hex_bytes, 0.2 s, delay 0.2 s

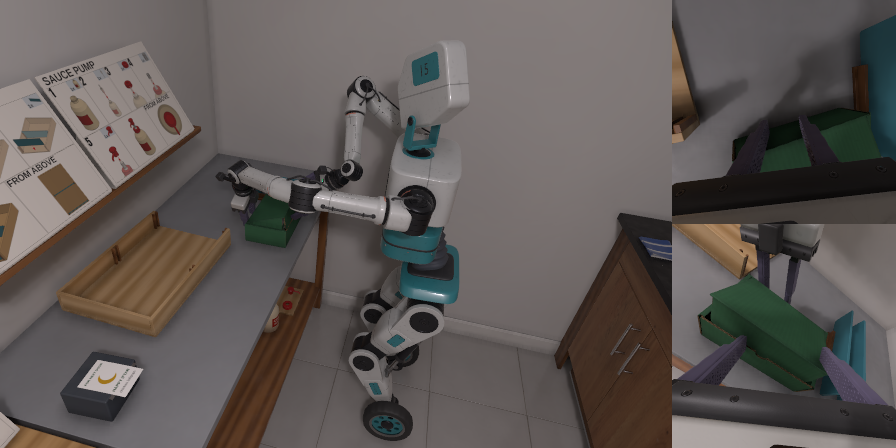R -82 860 1390, -75 64 16, -11 -36 93, 121. L -245 924 1362, 4 93 38, 22 -37 90, 50. Base. Camera 972, 5 56 83, 100 -8 0

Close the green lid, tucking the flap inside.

7927958927FB7F26FB0F18008008008008008009C9800800800
